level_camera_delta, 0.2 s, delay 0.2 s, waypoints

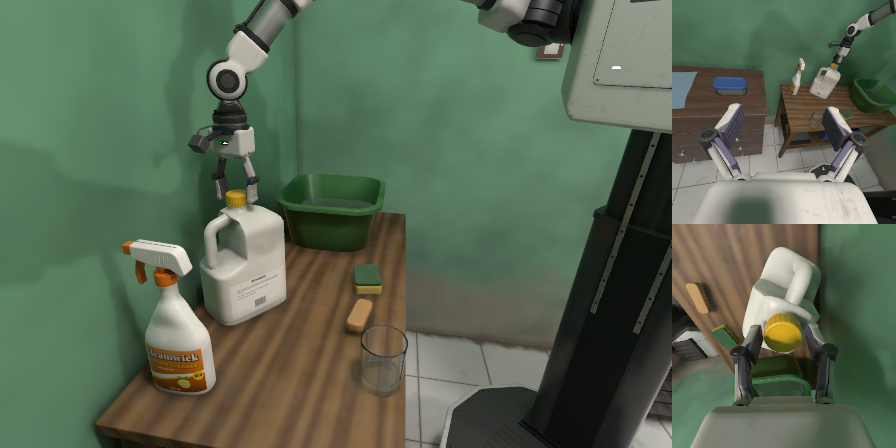R -196 250 715, 0 100 0, -94 0 33, 56. L 302 -7 97, -89 28 37, 34 -14 93, 96. Camera 517, 1 40 92, 100 -2 0

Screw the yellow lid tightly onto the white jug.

R501499500500501500460 L501499500500500500500
